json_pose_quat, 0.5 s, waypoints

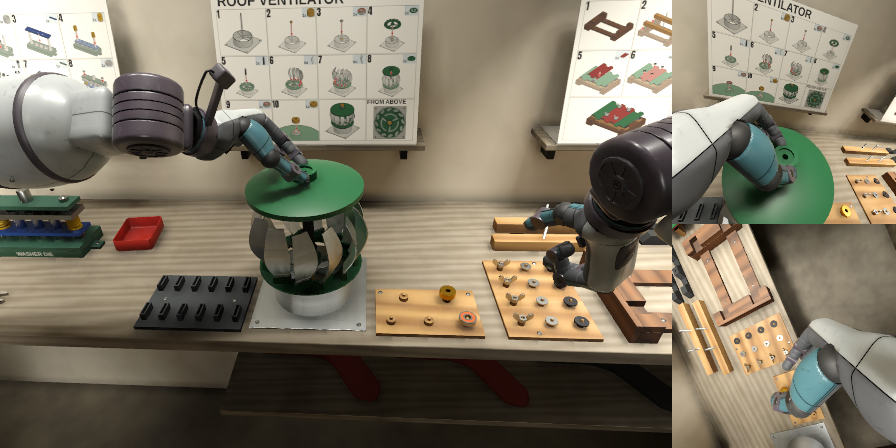R 779 -318 198, 64 60 -48, -11 -54 -83, 25, tips 21 26 153, 22 89 155, 9 54 92. L 758 69 260, 37 -62 -70, -87 -50 -1, 21, tips 22 -30 153, 22 -87 155, 9 -56 79. Base. Camera 196 -264 574, 75 36 -55, 41 -91 -3
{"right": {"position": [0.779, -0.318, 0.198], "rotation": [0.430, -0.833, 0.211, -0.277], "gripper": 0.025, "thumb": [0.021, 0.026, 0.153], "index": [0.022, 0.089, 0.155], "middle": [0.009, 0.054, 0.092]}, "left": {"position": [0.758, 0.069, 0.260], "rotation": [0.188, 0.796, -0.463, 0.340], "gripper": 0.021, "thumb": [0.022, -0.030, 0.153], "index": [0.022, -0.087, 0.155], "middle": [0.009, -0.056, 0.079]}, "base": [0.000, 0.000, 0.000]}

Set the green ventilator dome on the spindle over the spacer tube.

{"right": {"position": [0.779, -0.318, 0.199], "rotation": [0.431, -0.832, 0.210, -0.278], "thumb": [0.021, 0.027, 0.153]}, "left": {"position": [0.757, 0.069, 0.247], "gripper": 0.006, "thumb": [0.024, -0.051, 0.148], "index": [0.025, -0.066, 0.150], "middle": [0.009, -0.056, 0.078]}}
